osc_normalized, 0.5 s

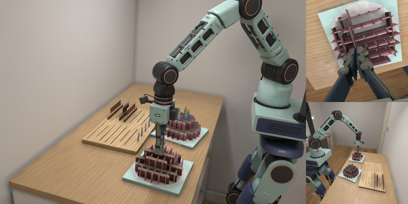R 416 374 115, 0 0 -100, -9 -100 0, 1. Base. Camera 212 1281 669, 24 -90 -37, -96 -28 6

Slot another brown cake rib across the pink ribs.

[-0.002, 0.000, -0.022, 0.000, 0.000, 0.000, 1.00, 0.000, 0.000, 0.000]
